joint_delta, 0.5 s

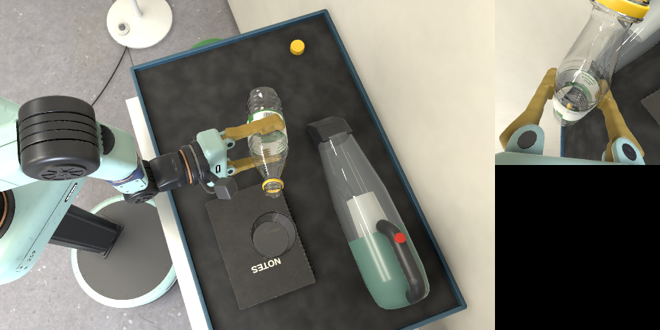R joints -38 60 121 -10 -80 68, 392 304 1120, 66 73 -18, 17 -38 -91, 59. Torso joints 919. Camera 449 81 1750, -11 25 -96, 90 43 1

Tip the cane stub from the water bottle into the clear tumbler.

R473527443589499695490
